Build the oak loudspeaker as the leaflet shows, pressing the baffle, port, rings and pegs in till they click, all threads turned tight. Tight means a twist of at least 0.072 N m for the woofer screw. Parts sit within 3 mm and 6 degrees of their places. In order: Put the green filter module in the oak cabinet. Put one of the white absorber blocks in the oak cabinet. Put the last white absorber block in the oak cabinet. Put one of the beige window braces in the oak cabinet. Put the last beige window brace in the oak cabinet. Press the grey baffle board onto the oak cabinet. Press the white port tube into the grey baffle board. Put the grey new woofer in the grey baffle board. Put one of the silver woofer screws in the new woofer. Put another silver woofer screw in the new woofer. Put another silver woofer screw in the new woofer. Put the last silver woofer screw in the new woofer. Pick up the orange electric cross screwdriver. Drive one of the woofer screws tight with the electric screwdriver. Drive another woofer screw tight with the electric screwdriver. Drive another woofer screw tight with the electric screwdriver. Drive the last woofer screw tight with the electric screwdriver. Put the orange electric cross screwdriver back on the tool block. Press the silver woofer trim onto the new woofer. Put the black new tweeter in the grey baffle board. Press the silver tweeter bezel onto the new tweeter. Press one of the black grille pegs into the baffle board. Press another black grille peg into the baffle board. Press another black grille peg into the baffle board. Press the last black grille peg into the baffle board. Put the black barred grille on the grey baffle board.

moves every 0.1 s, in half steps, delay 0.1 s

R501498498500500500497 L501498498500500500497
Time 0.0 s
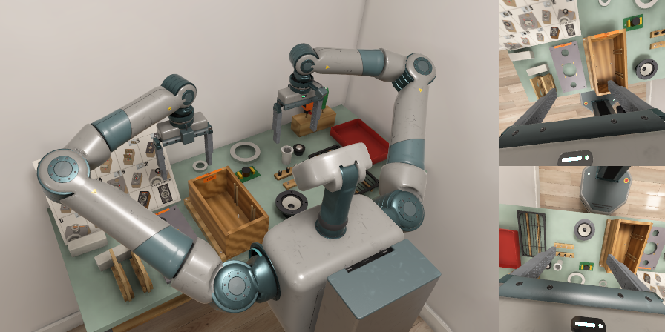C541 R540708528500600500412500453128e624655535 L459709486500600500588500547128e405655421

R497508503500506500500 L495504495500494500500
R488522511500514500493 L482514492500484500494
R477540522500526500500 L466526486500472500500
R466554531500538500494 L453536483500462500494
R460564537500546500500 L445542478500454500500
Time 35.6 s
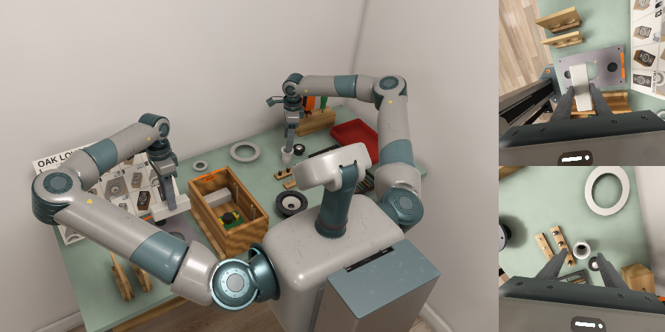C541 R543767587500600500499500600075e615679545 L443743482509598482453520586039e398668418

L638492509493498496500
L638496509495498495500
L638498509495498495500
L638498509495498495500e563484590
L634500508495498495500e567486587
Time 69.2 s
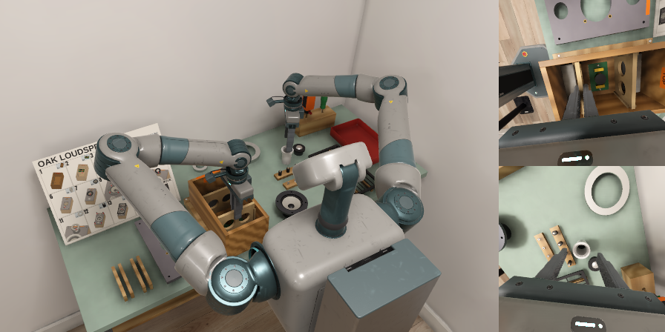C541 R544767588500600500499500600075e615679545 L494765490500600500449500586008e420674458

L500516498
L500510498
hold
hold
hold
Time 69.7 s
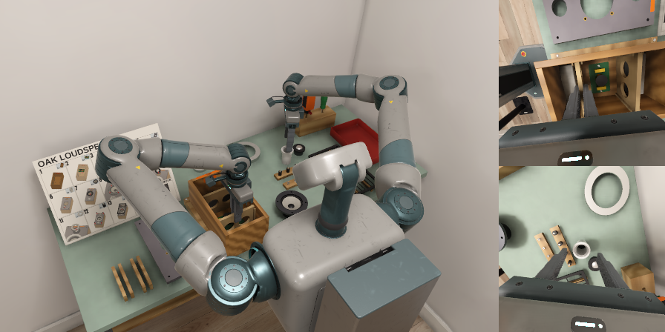C541 R544767588500600500499500600075e615679545 L494769491500600500449500586008e420676459

L499500496500500500516
hold
hold
hold
L501486498e501490498
L501464498e500474490
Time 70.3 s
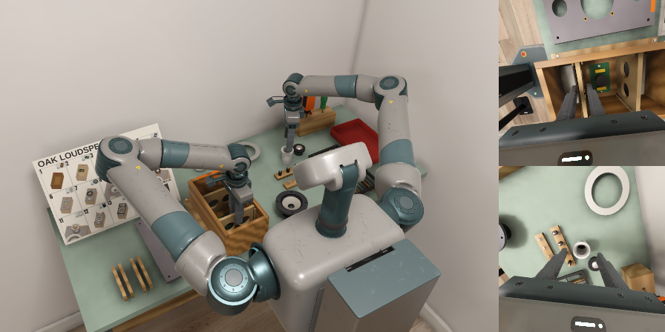C541 R544767588500600500499500600075e615679545 L494769490500600500449500586024e420676459

L500434498e500458482
L500408498e498444474
L479406499500500500508
L446422499
L409452500500498498510
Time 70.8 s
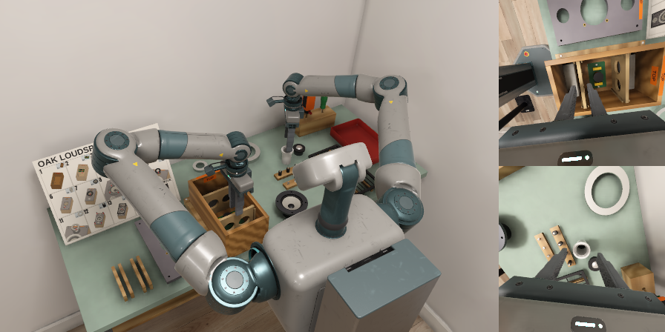C541 R544766587500600500499500600075e615679545 L494756491500600500449500586032e420667454

L385476499
L372490500500498500510
L370498501e439524420
L373506502500498502506e447526425
L377520501e452532429
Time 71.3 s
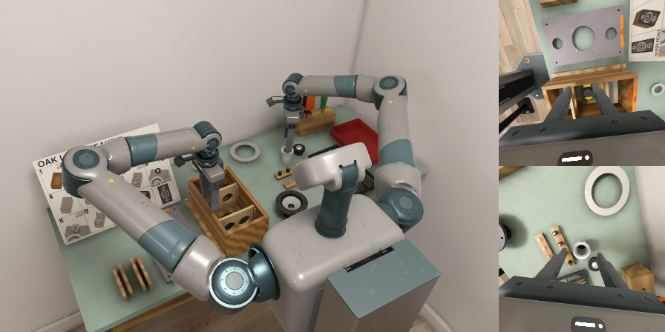C541 R543767587500600500499500600075e615679545 L471750491501600500449500586052e406669437

L383542502e459542442
L393564501
L405580501
L416590500
L424590500500498502503
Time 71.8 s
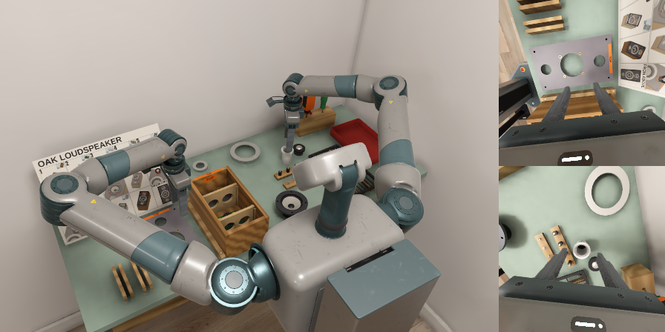C541 R543767587500600500499500600075e615680545 L446759492501600500448500585058e397678424

L436582499
L452566499
L471550499
L487532499
hold
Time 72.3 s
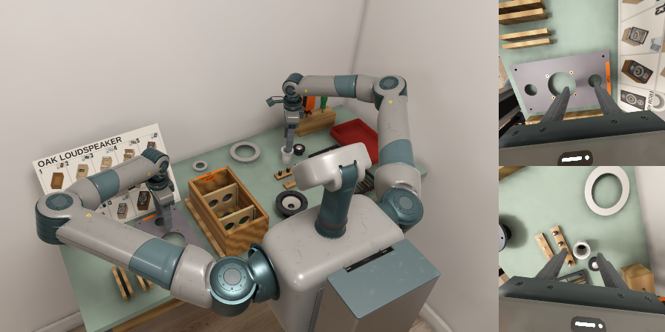C541 R543767587500600500499500600075e615679545 L433776493500600500447500585061e393688420

L500504498500500500500
hold
hold
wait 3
L504498499
L504498501
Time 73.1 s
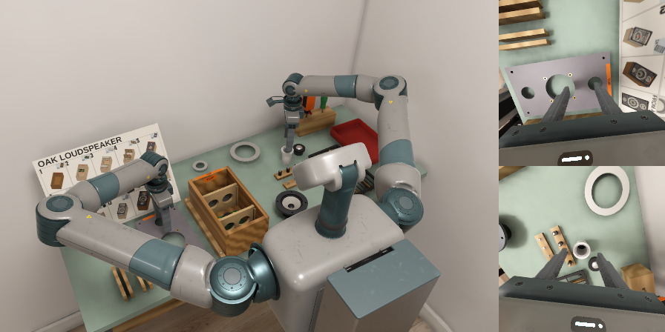C541 R543767587500600500499500600075e615679545 L433778492500600500447500585061e393690420

Le504492509
hold
hold
hold
hold
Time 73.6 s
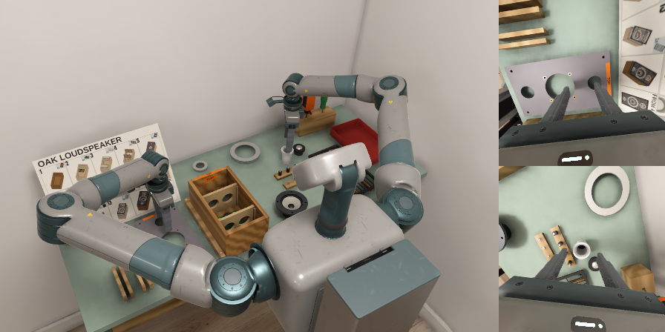C541 R543767587500600500499500600075e615680545 L433778493500600500447500585061e394688421

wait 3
L501516498500500500497
L501534496
L501548496
L499548496
L501542498
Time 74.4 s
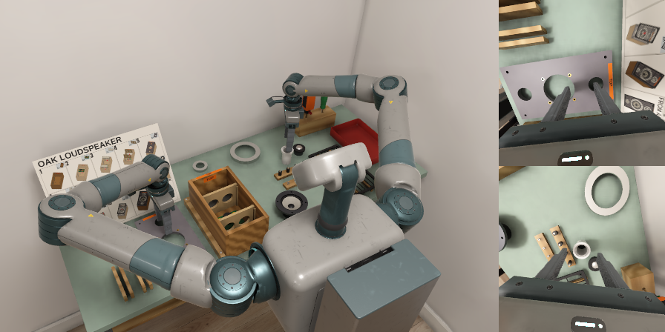C541 R543767587500600500499500600075e615680545 L433783493500600500447500585058e394691421

L501532498
L501520498
hold
hold
hold
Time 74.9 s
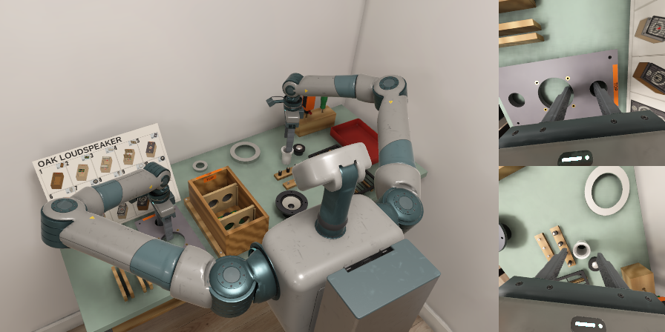C541 R543767587500600500499500600075e615680545 L433790492500600500447500585058e394695422

L501498498500500500460
L501498498500500500460
L501498498500500500460
L501498498500500500490
L500498498500500500490
L500498498500500500490
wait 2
L502498500
hold
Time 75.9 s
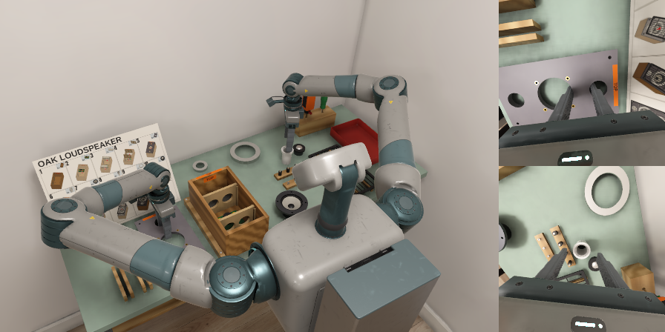C541 R543767587500600500499500600075e615680545 L433790492500600500447500585042e394695422

hold
L501474498
L501448498
L501416498
L501392498e504446491
L502374500e505436488
L504364501500500500500e508434490
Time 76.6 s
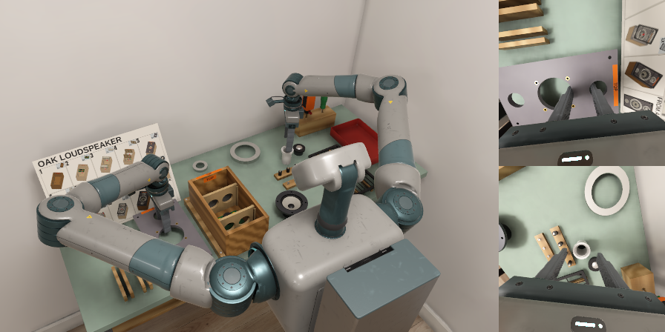C541 R543767587500600500499500600075e615679545 L433779492500600500447500585042e393689420

L516362504e514432499
L530368513
L563398530
L591434546
L615468556498502500500
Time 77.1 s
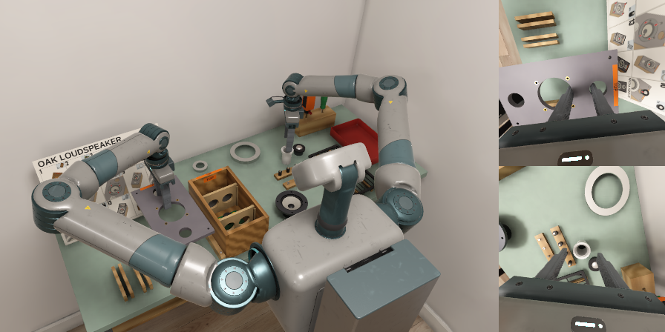C541 R543766587500600500499500600075e615680545 L437752495500600501447499585042e396675420

L622486563e562476610
L627494564500504498500e568482611
L624496562e574486608
L609508551e566498593
L586520541
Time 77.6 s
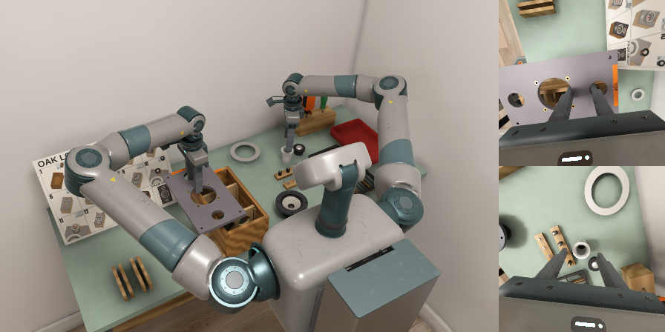C541 R543767588500600500499500600075e615679545 L463748508500600500448500586042e410669443

L551530525500502500500
L523532511
L506524501
hold
hold
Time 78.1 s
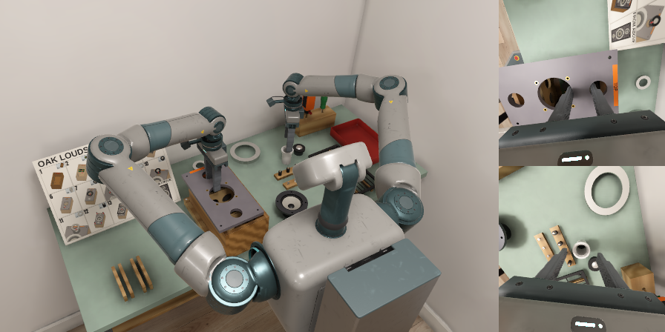C541 R544767588500600500499500600075e615679545 L474754514499600500449500586042e417671453

L499496496500500498500
hold
hold
hold
hold
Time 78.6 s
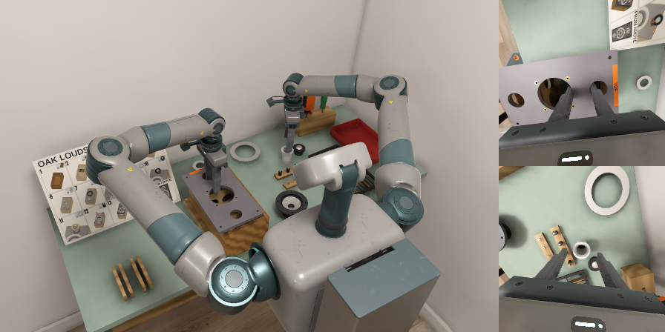C541 R544767588500600500499500600075e615679545 L474754514500600500449500586042e417672453

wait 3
L499496496
hold
hold
L513498503
L523500509
L530504511
L525506510
L516510504
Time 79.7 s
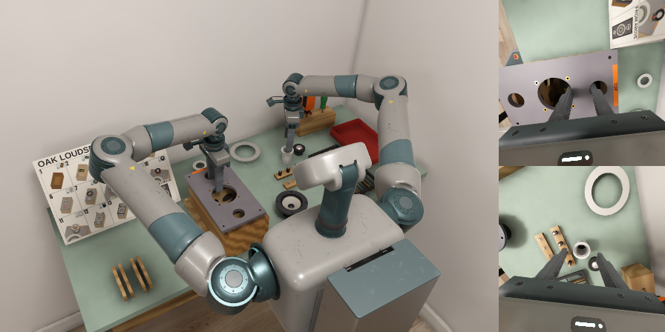C541 R543767587500600500499500600075e615679545 L477755515500600500449500586042e419672455

L506514501
L501518498
L501518498
L501518498
L499522496
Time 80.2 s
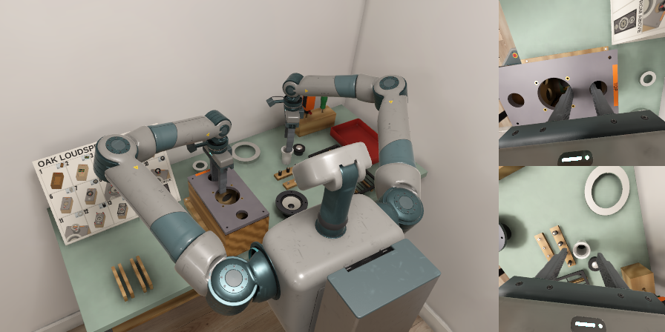C541 R543767587500600500499500600075e615679545 L479758516500600500449500586042e420674457

L499522496
L499526494
hold
hold
hold
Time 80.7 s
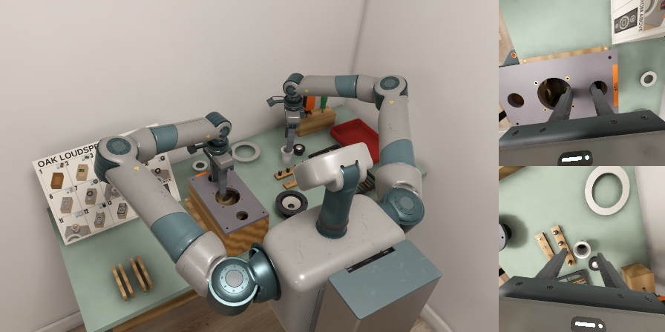C541 R544766587500600500499500600075e615679545 L479760517500600500449500586042e420675458

hold
L501518494
L501508494
L501500494
L501492494
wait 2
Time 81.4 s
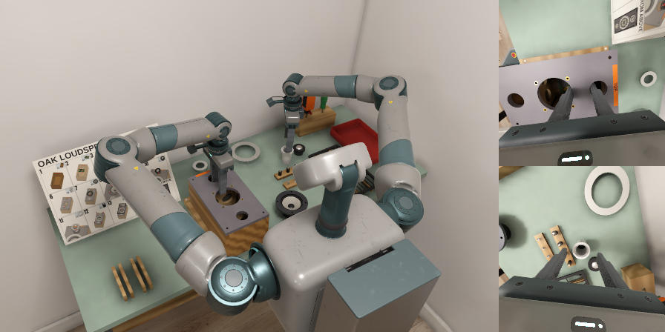C541 R543767588500600499499501600075e615680545 L479760517500600500449500586042e420675457

hold
L501492496500500500514
hold
hold
hold
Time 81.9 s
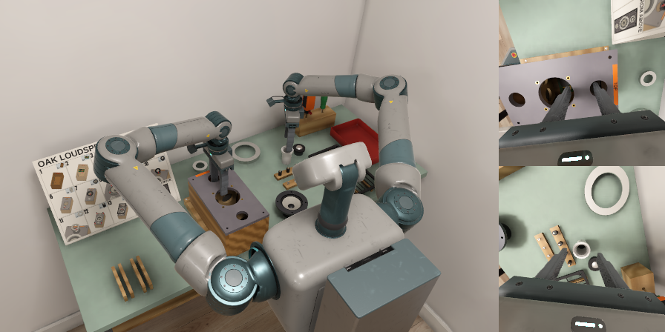C541 R544766588500600500499500600075e616679545 L479759517500600500449500586056e420675457

L498490499e504492501
L499468496
L492446494
L483432490
L454440480
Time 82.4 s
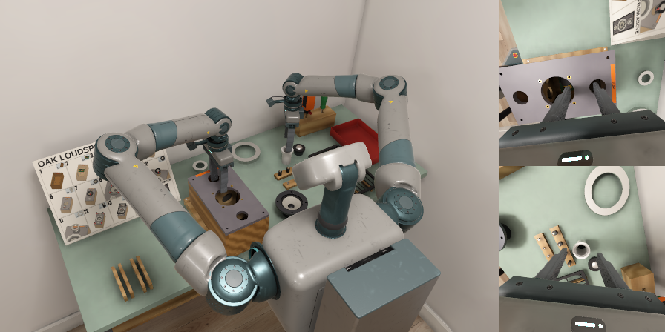C541 R543767588500600500499500600075e615679545 L479754516500600500449500586056e420672456

L418460469
L389480457
L373492453e434512415
L371498451e437514412
L371498451e441518411
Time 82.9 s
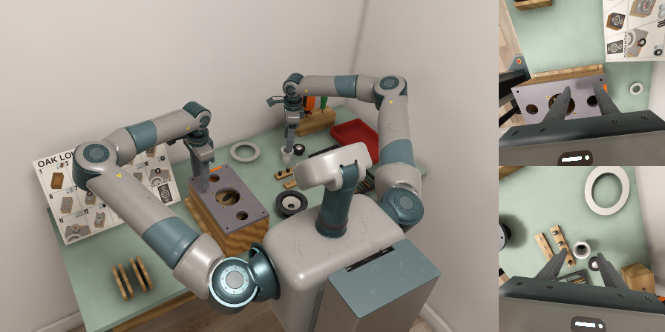C541 R544767588500600500499500600075e615679545 L465747511500600500449500586056e410670443

L372500449e446524414
L372500449e452522415
L375500452e460522419
L380500455e465522424
L397500459e475516440
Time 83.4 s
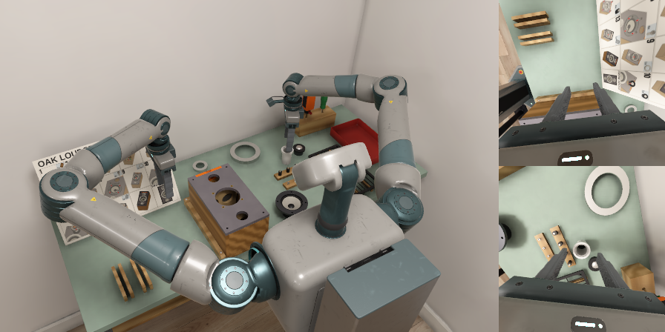C541 R543767587500600500499500600075e615679545 L434747500501600501449500586056e398674423

L420500468e484512459
L450500479e490510478
L475498490
hold
hold
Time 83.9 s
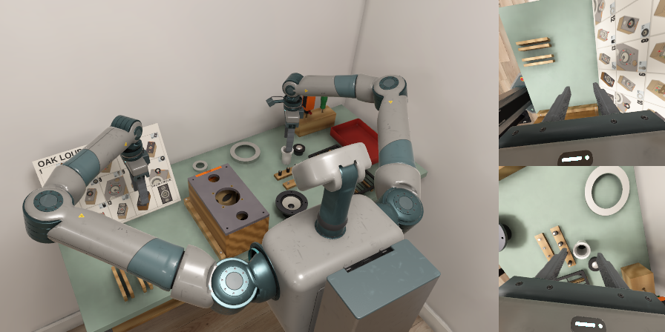C541 R543766587500600500499500600075e615679545 L418747494501600500449500586056e394676412

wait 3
L502498500
L504498499
hold
hold
L502498500
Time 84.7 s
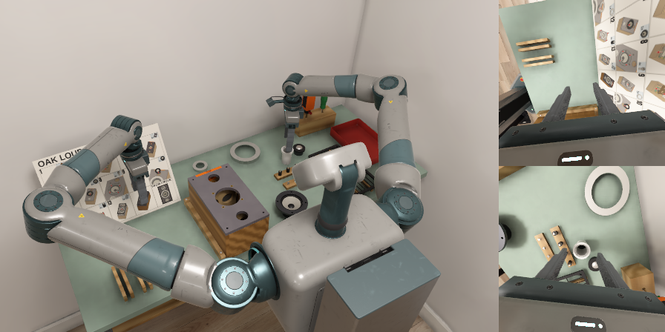C541 R543767587500600500499500600075e615679545 L418747495500600500449500586056e394676412

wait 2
R501512498500500500494
R501524498500500500489
R503536497
R501538498
R501532498
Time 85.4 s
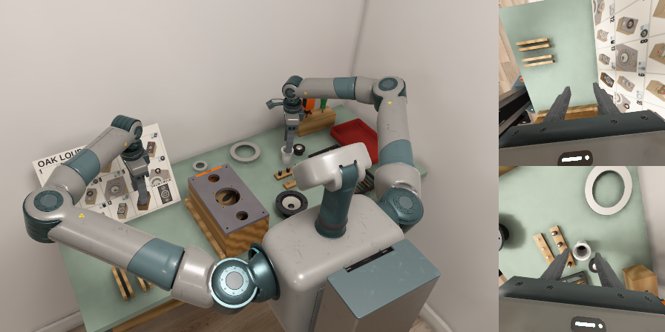C541 R543770587500600499499501600064e615681546 L418747495500600500449500586056e394676413

R501526498
R501514498
hold
hold
R501498498500500500460
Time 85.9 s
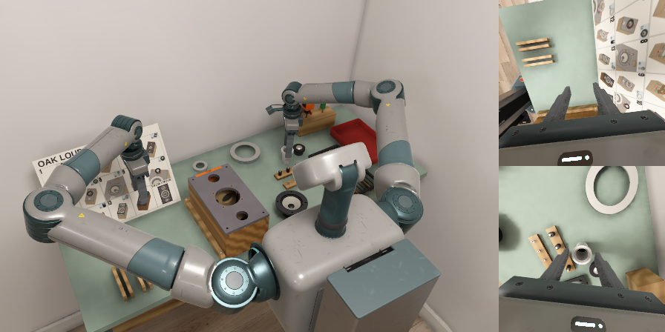C541 R544775587500600499499501600064e615684546 L418747495500600500449500586056e394676413

R501498498500500500460
R501498498500500500460
R500498500500500500490
R500498500500500500490
R500498498500500500490
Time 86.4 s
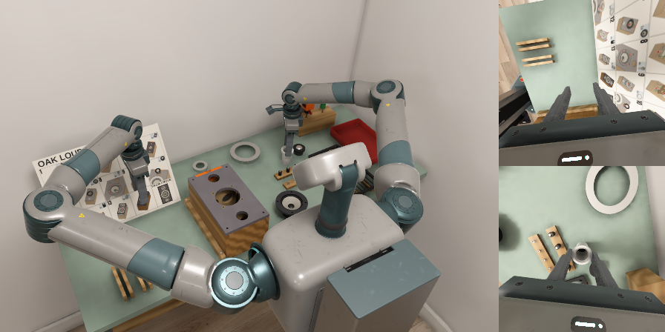C541 R544775587500600499499501600048e615684546 L418747495500600500449500586056e394676413

R501498498
hold
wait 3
R501476498
R501452498
R500422498
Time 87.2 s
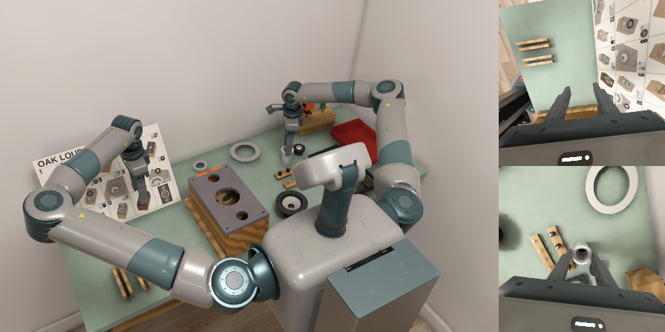C541 R544774587500600499499501600048e615684546 L418747495500600500449500586056e394676413

R498406490
R488402466e497450488
R474408434e498444484
R463422408e494446485
R457436391500500500500e490452486
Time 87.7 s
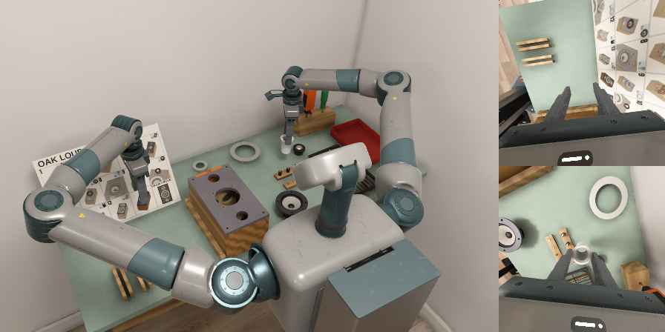C541 R541755581500600500499500600048e616674544 L418747495500600500449500586056e394677413

R453444386e485456487
R455448383e479460489
R453448384e474458488
R453448384e466454486
R453448384
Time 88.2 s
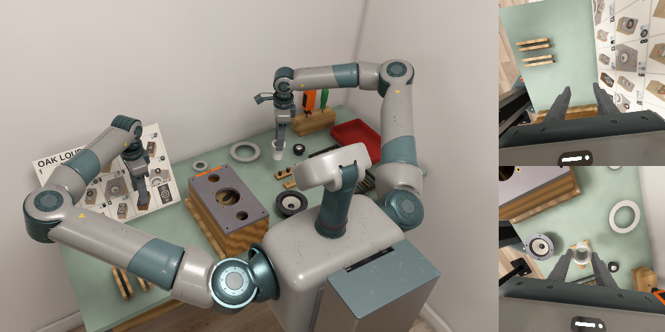C541 R532744559500600500499500600048e614664540 L418747495500600500449500586056e394677413

R455450383
R453450384
R453452384
R453460382e441454477
R452472378
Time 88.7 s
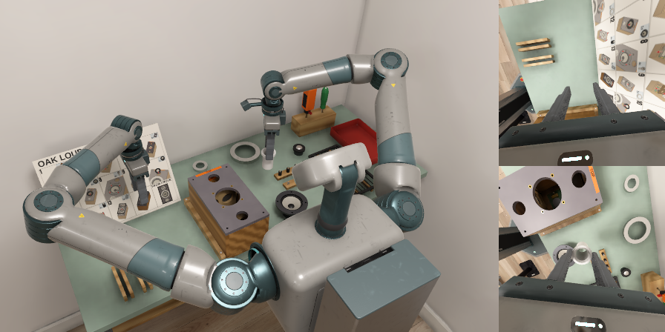C541 R520733532500600500499500600048e605653536 L418747495500600500449500586056e394677413

R451484376
R451492376
R451498376
R451498376e411468466
R451500376e408466459
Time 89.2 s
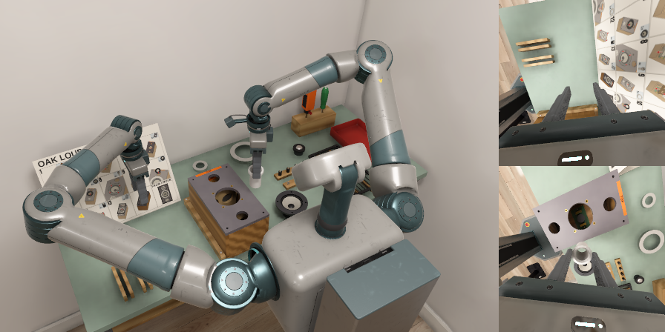C541 R509730506500600500499500600048e590644531 L418747495500600500449500586056e394677413

R452502378
R461516398
R471530423
R485538456
R495536481
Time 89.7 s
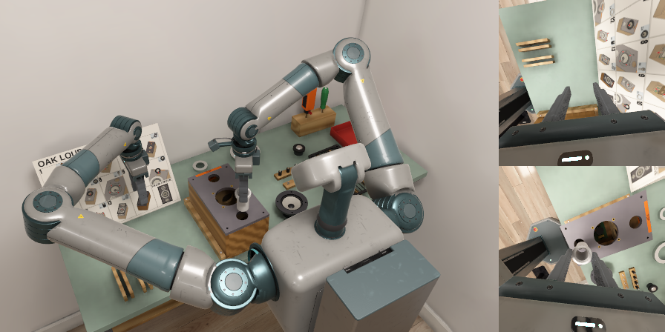C541 R499734484500600500499500600048e571638522 L418747494500600500449500586056e394676413

R501524494
hold
hold
R504498499
hold
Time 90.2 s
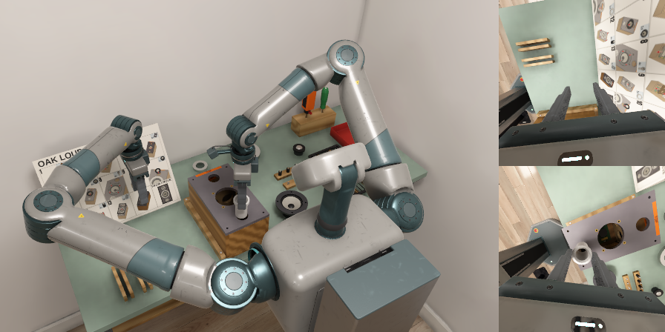C541 R499738482500600500499500600048e568640522 L418747495500600500449500586056e394676413

hold
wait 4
R504506501
R507512502
R507518502
R504518501
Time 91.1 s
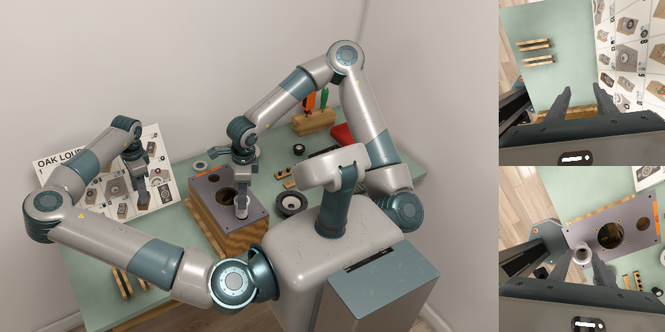C541 R499739483500600500499500600048e568640523 L418747495500600500449500586056e394676413

hold
hold
hold
hold
R502518500
R502538500
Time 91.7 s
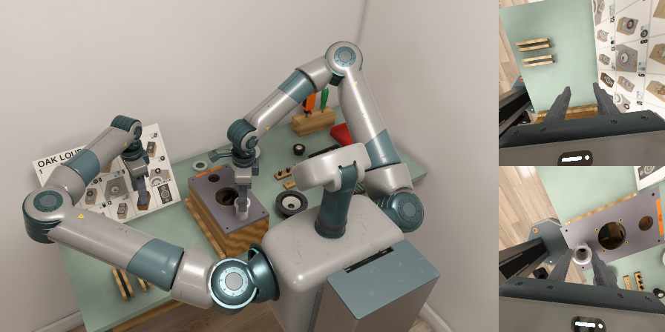C541 R499741483500600500499500600048e567642523 L418747495500600500449500586056e394676413

R504552499
R504552499e477522506
R504542499
R504530499
R502524500
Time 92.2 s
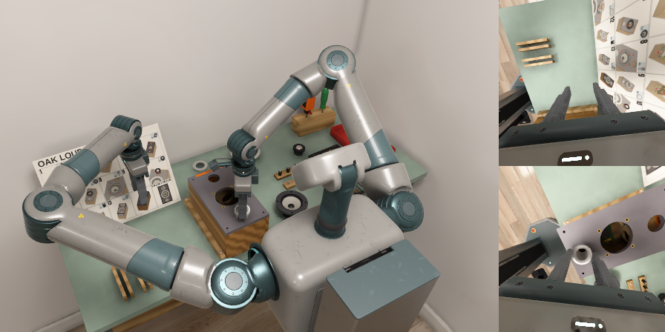C541 R499751483500600500499500600048e563645524 L418747495500600500449500586056e394676413

R501520498
R502520500
R502520500
R504522499
R504528499
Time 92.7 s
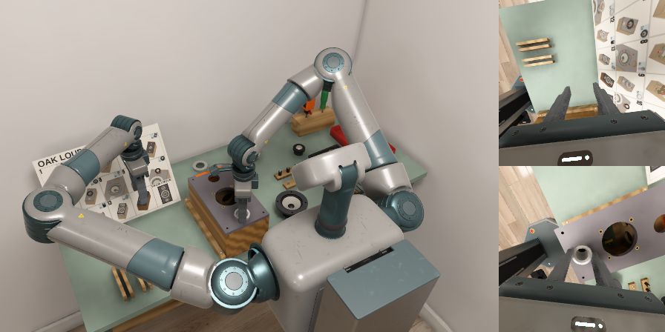C541 R499755483500600500499500600048e562647525 L418747495500600500449500586056e394676413

R504530499
hold
hold
hold
R502518500
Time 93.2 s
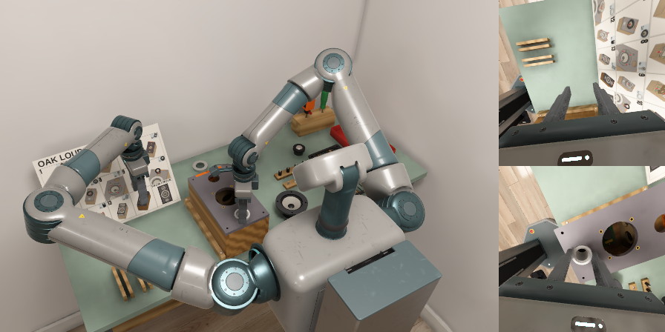C541 R499755483500600500499500600048e561648525 L418747494500600500449500586056e394677413

R502510500
R502502500
R502496500
R502494500
hold
hold
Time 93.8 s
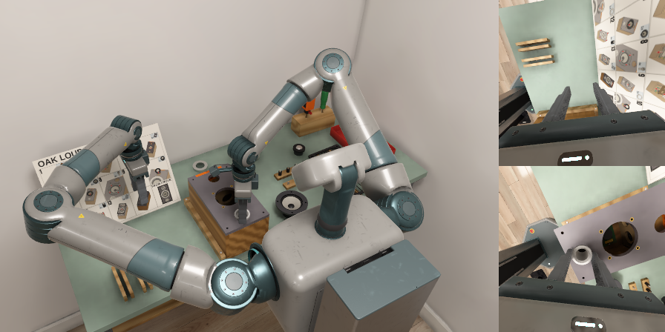C541 R499755483500600500499500600048e561648525 L418747495500600500449500586056e394677413

hold
hold
R502494500500500500513
hold
hold
hold
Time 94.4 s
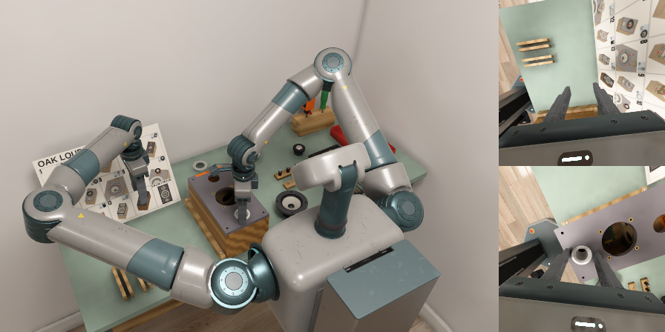C541 R499754483500600500499500600061e561647525 L418747495500600500449500586056e394676413

R504488499
R504466499
R517454510500500500513
R543456531
R573470554500500500524e597492528
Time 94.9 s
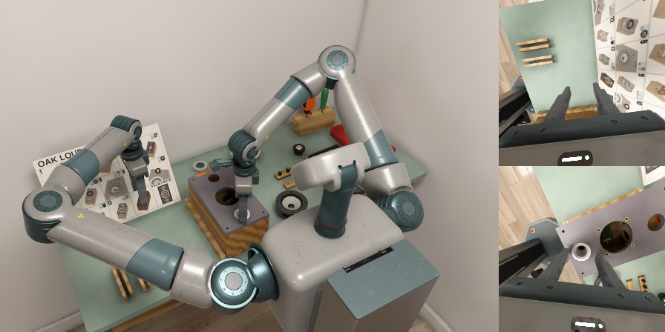C541 R500749484500600500499500600074e564645525 L418747495500600500449500586056e394676413

R594484572e620502536
R606492581500500500518e633512538
R609496583e639520536
R609504583500500500514e637528530
R607516583e632536525
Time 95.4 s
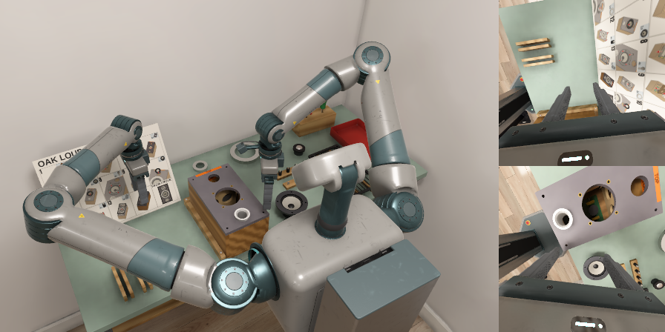C541 R520746500499600500499500600122e589646531 L418747495500600500449500586056e394677413

R601538576501500498505
R588566567
R571584553
R555590540
R537578526500500500500e526554520
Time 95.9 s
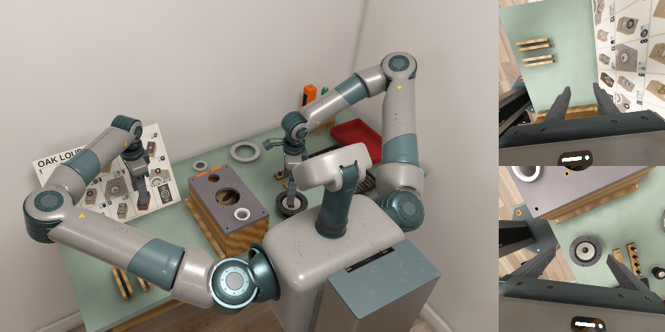C541 R539758515500600500499500600128e613656537 L418747495500600500449500586056e394677413

R522560515e510538514
R510538506
R504520501
hold
hold
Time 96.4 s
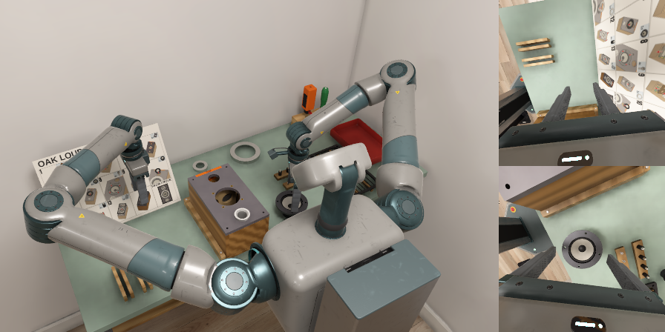C541 R543769518500600500499500600128e616664540 L418747495500600500449500586056e394677413

hold
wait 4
R502512500
R502526500
R502538500
R500538500
